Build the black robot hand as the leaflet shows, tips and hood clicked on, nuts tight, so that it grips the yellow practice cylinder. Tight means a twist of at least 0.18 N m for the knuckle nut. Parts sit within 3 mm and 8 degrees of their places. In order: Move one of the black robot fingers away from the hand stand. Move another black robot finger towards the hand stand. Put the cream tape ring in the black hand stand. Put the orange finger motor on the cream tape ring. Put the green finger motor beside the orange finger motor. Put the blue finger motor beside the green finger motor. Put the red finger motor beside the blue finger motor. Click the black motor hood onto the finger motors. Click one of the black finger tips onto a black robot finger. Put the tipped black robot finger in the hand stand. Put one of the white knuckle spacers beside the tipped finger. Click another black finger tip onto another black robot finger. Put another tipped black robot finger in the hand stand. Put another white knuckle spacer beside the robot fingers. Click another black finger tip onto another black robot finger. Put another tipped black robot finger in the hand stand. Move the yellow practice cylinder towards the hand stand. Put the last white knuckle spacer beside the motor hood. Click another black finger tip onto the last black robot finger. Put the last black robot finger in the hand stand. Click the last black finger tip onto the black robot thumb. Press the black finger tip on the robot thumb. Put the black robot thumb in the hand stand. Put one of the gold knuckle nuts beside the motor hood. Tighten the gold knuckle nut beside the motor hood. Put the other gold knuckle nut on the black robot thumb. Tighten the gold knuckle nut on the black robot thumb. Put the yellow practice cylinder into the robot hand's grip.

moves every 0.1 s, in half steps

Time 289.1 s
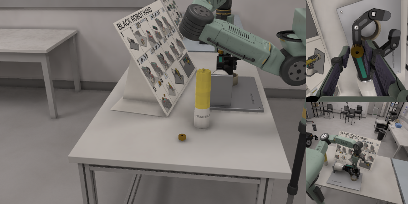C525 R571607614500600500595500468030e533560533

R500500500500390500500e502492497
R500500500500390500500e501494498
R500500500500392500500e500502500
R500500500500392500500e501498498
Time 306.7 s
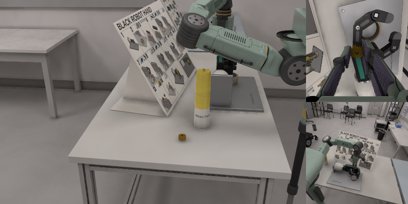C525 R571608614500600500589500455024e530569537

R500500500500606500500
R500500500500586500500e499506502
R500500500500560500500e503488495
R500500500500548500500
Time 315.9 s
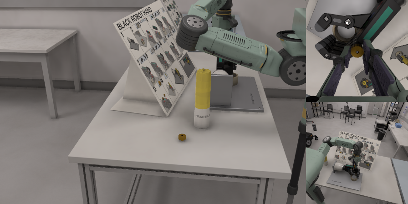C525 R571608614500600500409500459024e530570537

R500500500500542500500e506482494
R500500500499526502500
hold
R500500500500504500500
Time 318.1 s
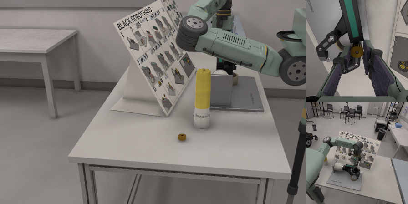C525 R571608614500600500407500537024e530571537

hold
hold
R500500500500500500515
R500500500500500500508
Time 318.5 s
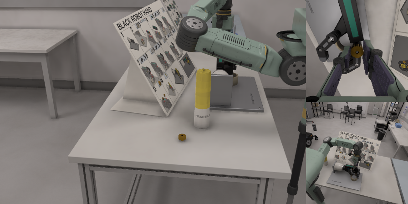C525 R571608614500600500408500538024e530571538

hold
hold
hold
hold
R500500500500456500500
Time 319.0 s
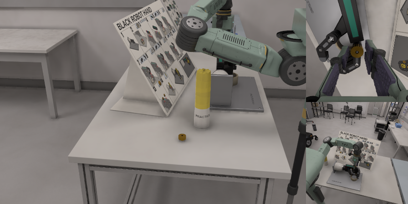C525 R571608614500600500408500538032e530571538

R500500500500412500500
R500500500500398500500
R500500500500398500500
R500500500500396500500
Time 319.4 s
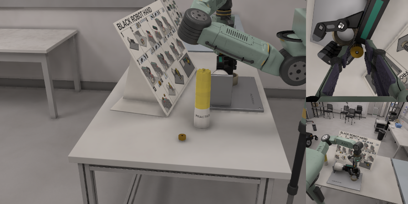C525 R571608614500600500403500478032e532563534

R500500500500396500500e508480491
R500498500500396500500e500502500
R500500500500396500500e500500500
R500500500500396500500e501496498
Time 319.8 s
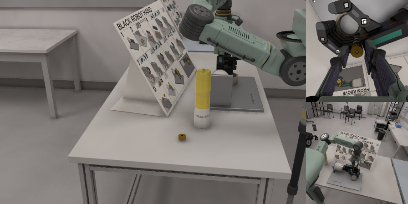C525 R571608614500600500446500416032e533560533

R500500500502396501500e501496498
R500500500502396501500e497506501
R500500500500402500468e501498498
R500500500500440500500
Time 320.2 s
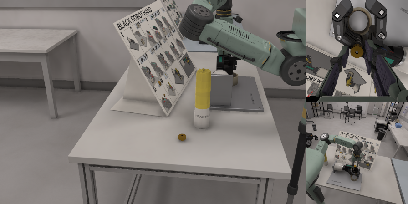C525 R571608614500600500521500402032e533560533

R500500500500478500500
R500500500
hold
hold
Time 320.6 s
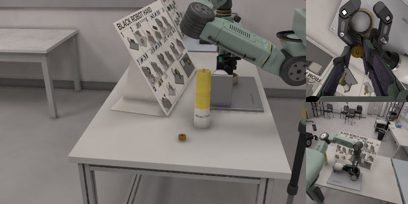C525 R571608614500600500539500408024e534559533

R500500500500504500500
R500500500500520500500
R500500500500538500500
R500500500500546500500
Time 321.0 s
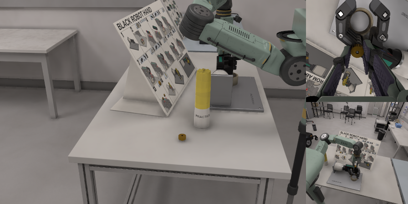C525 R571608614500600500525500403024e533561533

R501500498500548500500
R500500500500546500500
R500500500498548499500
R500500500500546500500
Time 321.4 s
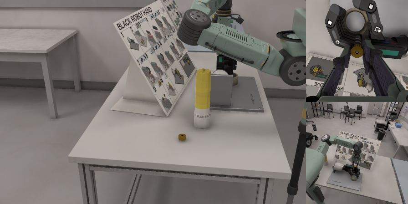C525 R571608614500600500490500400025e531566535

R500500500500546500500
R500500500500548500500
R500500500500548500500
R500500500500546500500e502492497
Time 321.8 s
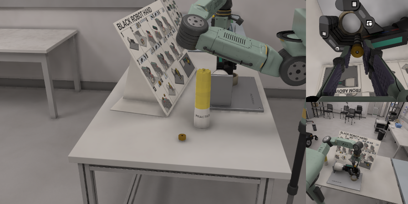C525 R571608614500600500457500410024e530570537

R500500500499542502500e504482493
R500500500499526502500
R500500500500512500500
hold
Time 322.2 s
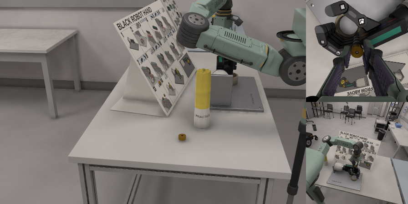C525 R571608614500600500440500420024e531568536

hold
R500500500500518500500
R500500500500536500500
R499500502500546500500e499504502
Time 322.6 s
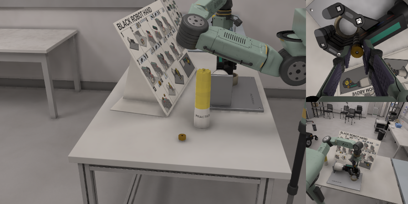C525 R572608614500600500430500429025e530569537

R500500500500546500500e504486493
R500500500500544500500
R498500499500542500500e499504502
R498500499500544500500
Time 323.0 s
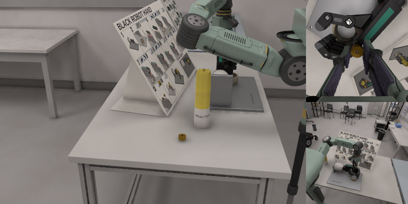C525 R572608614500600500410500456024e530569536

R498500499500540500500e500500500
R500500500500524500500
hold
R500500500500504500500
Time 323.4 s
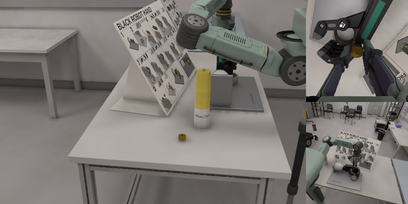C525 R571608614500600500404500473024e530569536

hold
hold
R500500500500518500500
R500500500500534500500
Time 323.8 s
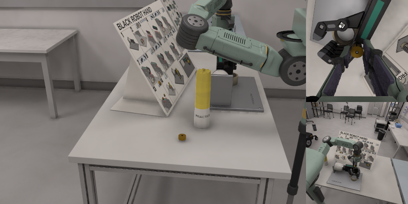C525 R571608614500600500402500479025e530570537

R499500502500540500500
R500500500500542500500e501494498
R498500499500540500500e505480491
R498500499500540500500
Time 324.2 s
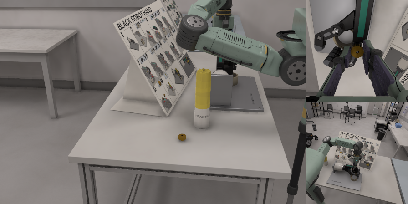C525 R572608614500600500400500508024e530569537

R498500499500542500500
R499500502502538501500
R499500502502524501500
hold
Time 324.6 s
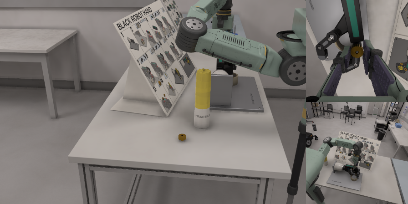C525 R571608614500600500405500532024e530572538

hold
R500500500500500500514
R500500500500500500508
hold
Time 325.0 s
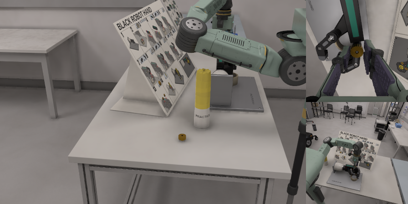C525 R571608614500600500406500534028e530572538

hold
hold
hold
R500492500
R500480500
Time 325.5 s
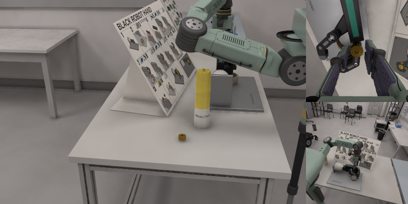C525 R571607614500600500406500534032e530572538

R496464495500498500500
R489454487500494500512
R473454466500486500500e504474461
R458462445500478500500
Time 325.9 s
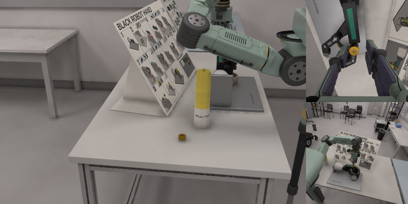C525 R567597609500600500404500527039e531567534

R443478423500468500500
R428492408497460501500
R422498399498458499500e506510378
R421500397500456500500e525490364
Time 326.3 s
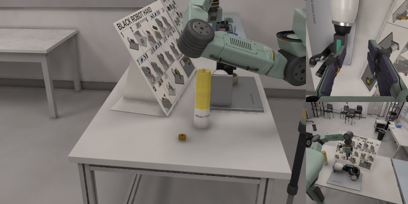C525 R554595592500600500400500502044e531568511

R419500396499456502500e537486369
R421500397497456501500e537502388
R418500397498456499500e545502394
R417500396498456499500e558486400
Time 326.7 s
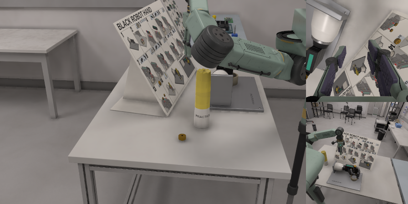C525 R534595566501600500406501465044e539568485

R421500397499456502500e557490413
R423500398499458502500e548504429
R426506397497456501500
R433512399497456501500e544508444
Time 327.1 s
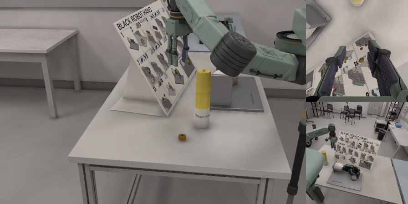C525 R518596543501600500423500436044e551568468

R453526401499458502500e562490441
R474544402499458502500e569498436
R495564400499456502500e571522433
R512578403500456500500e571540433
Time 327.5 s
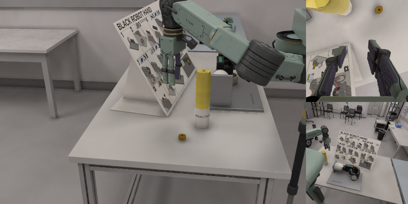C525 R514607522500600500447500415044e564570454

R519582403500456500500e575544437
R522578406499458502500
R521576413498460499500
R515562430500468500500
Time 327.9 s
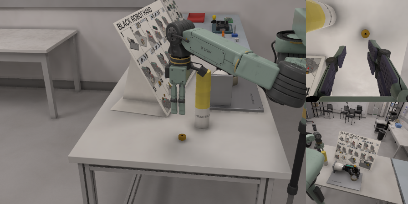C525 R518622504500600500473500404044e581579442

R510544450500478500500
R507528467500486500500
R505512484498494499500
hold
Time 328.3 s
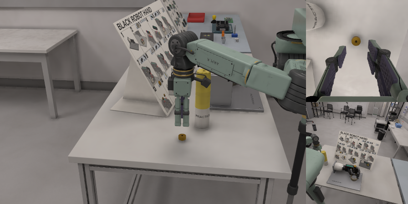C525 R520629496500600500484500401044e588584438

hold
hold
R499510502
R501522503
R500538504
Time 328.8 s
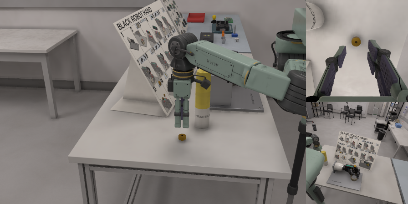C525 R520632496500600500484500401044e588584438

R500548504
R499554502499500502500
R500552500
R500536500
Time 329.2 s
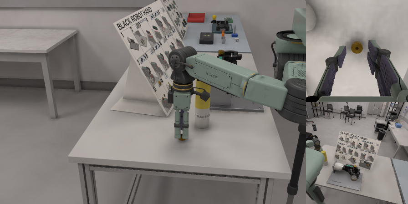C525 R520643497500600499484499401044e588590438

R502522501
R500510500
R500504500
hold
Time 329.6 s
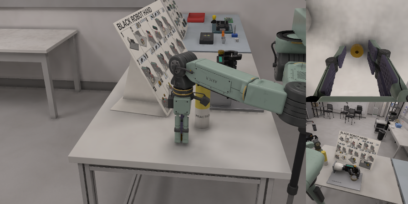C525 R520646497500600500484499401044e588591438

R500500500500500500460
R500500500500500500460
R500500500500500500460
R500500500500500500461
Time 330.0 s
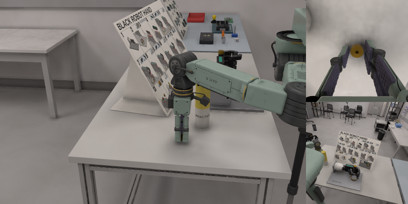C525 R520646497500600500484499401028e588591437

hold
hold
hold
hold
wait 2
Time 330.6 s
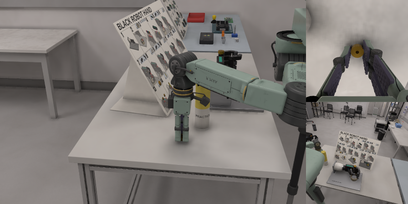C525 R520646497500600500484499401024e588591437

R500490500
R500478500500498500500
R501460503500496500500
R499442506500490500500
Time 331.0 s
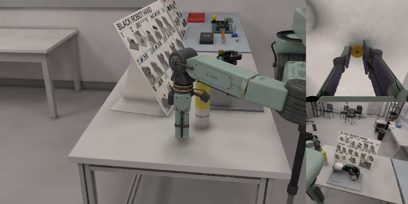C525 R520641497499600500486499401024e588589438

R497420512500476500500
R495404520500462500500
R495390529500444500500
R492384537503432499500
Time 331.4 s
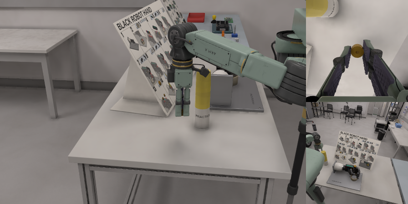C525 R519621501499600499514499401024e585576441

R491384539503428499500e485406538
R490384541500424500500e490400545
R498394547500422500500e482426543
R506408557500422500500e469458538
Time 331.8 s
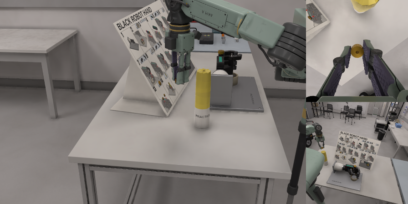C525 R518599509499600499559500419024e581557450

R520432569500422500500e463476532
R535458583500424500500e464482530
R550480598502422501500e463484532
R559494606503422499500e461486535
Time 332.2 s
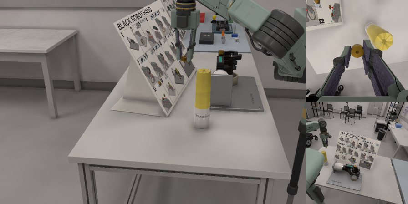C525 R525585528499600499596501472024e573552457

R561500607503424499500e454486543
R562502609501422498500e442492552
R562502609501422498500e433498560
R563502610503424499500e428502572
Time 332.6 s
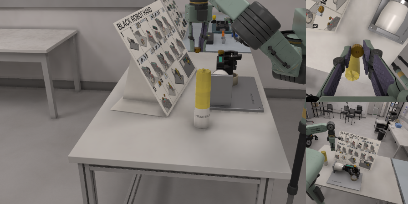C525 R538585552500600499595501530024e561549469

R561502607502424501500e432500581
R562502609502422501500e434498594
R563502610503422499500e439498606
R562502609503422499500e445500611
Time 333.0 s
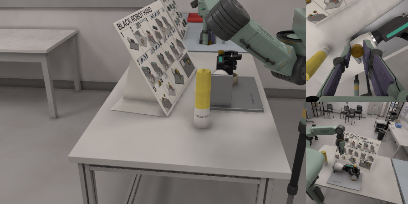C525 R552585576499600499564501577024e548548489

R564508606503422499500e453506618
R566516598502422501500e458514617
R570532582502422501500e462526610
R572548567503424499500e466538598
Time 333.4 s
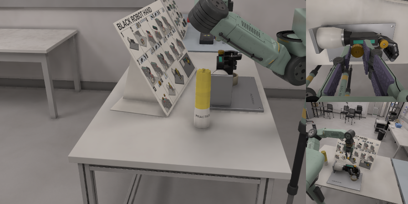C525 R566589596499600499512501599024e539550514

R570560547503430499500e475538576
R560558528501442498500e483532557
R544544516501458498500e489520535
R527528509501474498500e497506517
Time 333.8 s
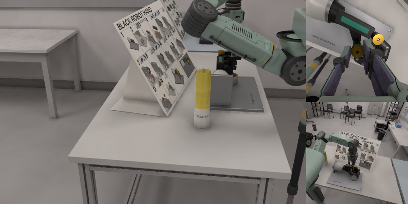C525 R578599603499600499472500596024e535556527

R511514504
hold
hold
hold
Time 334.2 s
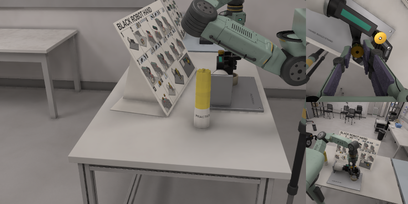C525 R581602604500600500464500593024e535556528

R501504498
R502510497
R502518497502500501500
R503522499
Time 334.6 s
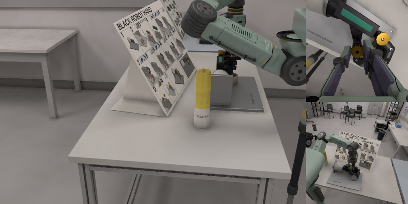C525 R581605604499600500464499593024e534557528

R502518501
R500512500
hold
hold
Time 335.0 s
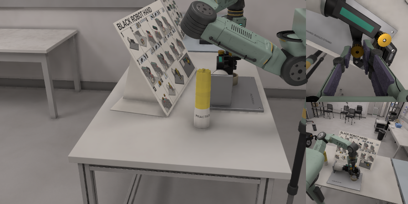C525 R581607604499600501464499593024e534557528

R500504500500542500500
R500504500500586500500e480552523
R500504500498606499500
R500504500498606499500e487536518
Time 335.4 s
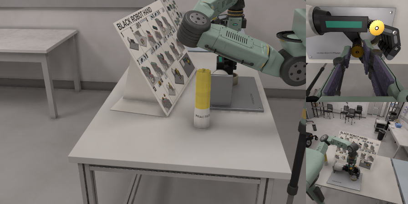C525 R581607604500600500523500597024e531566531

R500504500500604500500e492522509
R498504499500608500500e497508501
R498504499500606500500e500504500
R498504499499604502500e498504499
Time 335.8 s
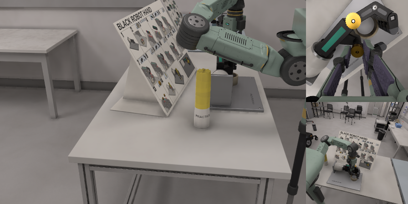C525 R581607604500600501580500560024e530568532

R498504499499606502500e500500500
R498504499497608501500e498506503
R498504499497608501500e500500500
R498504499499608502500e499504502
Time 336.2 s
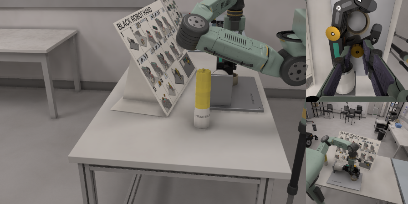C525 R581607604500600501597500476024e530568533

R498504499499606502500e499502502
R498504499499606502500e503490495
R498504499499606502500e500496496
R498504499499606502500e500500500
